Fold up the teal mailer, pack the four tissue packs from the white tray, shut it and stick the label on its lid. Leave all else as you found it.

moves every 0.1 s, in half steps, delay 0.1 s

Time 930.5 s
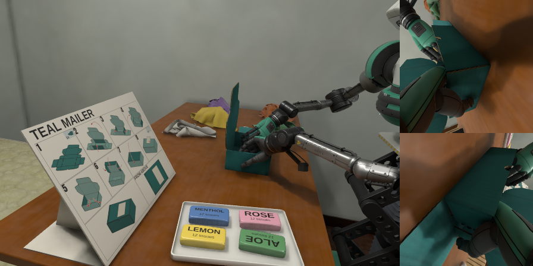C519 R556600523429562532472517405028t515523624i521566625m504566625r487566621l472568610e666559573 L543600469429568517469492405003t516461624i521442625m504443625r487445622l473445609e614560368

R509426515464488462500i500503500m500503500r500503500l500503500
R512430517462488462500m500502500 L502502500
R516440527460488463500i500502500m500502500r500502500l500502500
R519454548457486467500
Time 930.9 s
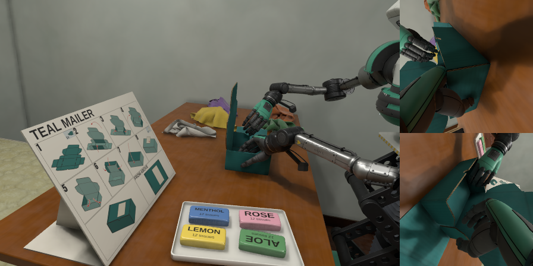C519 R558587525447584509482499402030t515524624i521569625m504569625r487569621l472571610e661549579 L543600469429568518469492405003t517461624i524442625m504444625r487445622l473445609e614560368

R523470574453486474500
R524490603451486482500
R525508617452488486500
R523524609455488489500
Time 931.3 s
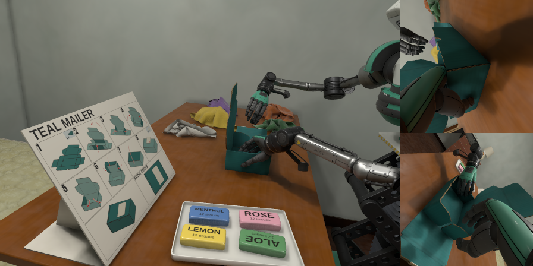C519 R564581539464590477489471405031t515524624i521570625m504570625r487570621l473572610e662548579 L543600469429568518469492405003t517461624i524442625m504444625r487446622l473445609e614560368

R518534587461490491500
R511540558471492493500
R506536532481494495500
R503522511490496498500
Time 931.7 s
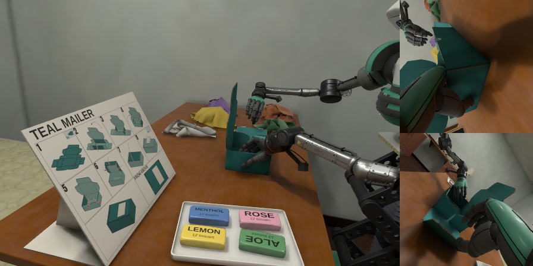C519 R568586557472582450492447416031t515524624i521570625m504570625r487570621l473572610e656551575 L543600469429568518469492405003t517461624i524442625m504444625r487446622l473445609e614560368

R501508502 Li495520491m500511495r501507497
hold
hold
Li504518493
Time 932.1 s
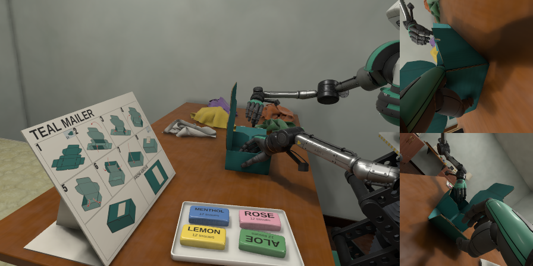C519 R568589558474580446493443418031t515524624i521570625m504570625r487570621l473572610e653552573 L543600469429568517469492405002t516461623i516442624m503444625r487446622l473445609e614560368

hold
hold
Lt502467482i500520491
hold
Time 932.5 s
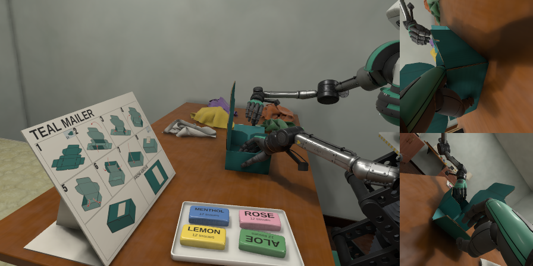C519 R568589558474580446493443418031t515524624i521570625m504570625r487570621l473572610e653552573 L543600469429568517469492405002t517461623i520442625m503444625r488447621l473445609e614560369

hold
R487502503500498500500
R473502508500494500500
R469502509500492500500
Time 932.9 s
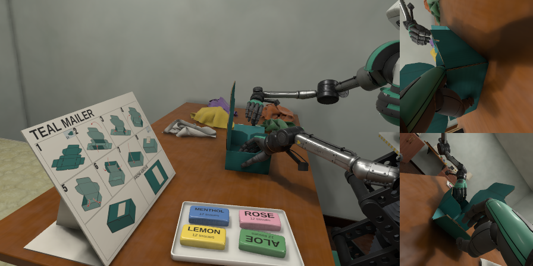C519 R567589559474580446493443418031t515524624i521570625m504570625r487570621l473572610e651551573 L543600469429568517469492405002t517461623i520442625m503444625r488447621l473445609e614560369

R467502508500492500500 Lt501467482
R473506500500494500500t500502501i500497500m500498500r500497500l500498500
R482520479t500504500
R490538467502498499500t499500500i500499500m500499500
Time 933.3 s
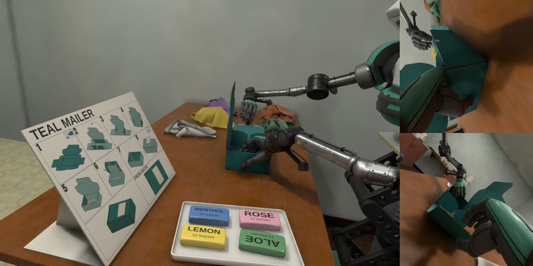C519 R561590560477580444498442418030t515524624i521569625m504569625r487570621l473572610e635544564 L543600469429568517469492405002t517461623i520442625m503444625r488447621l473445609e614560368

R493544463t500504500i500496500m500496500r500497500l500496500
R494538466t500508498i499496499m500497499r500495500l500494500 Lt500467482
R495532470t500499500i500499500m500499500r500498500l500497500
R494522474t500502500i500496500m500495500r500496500l500496500
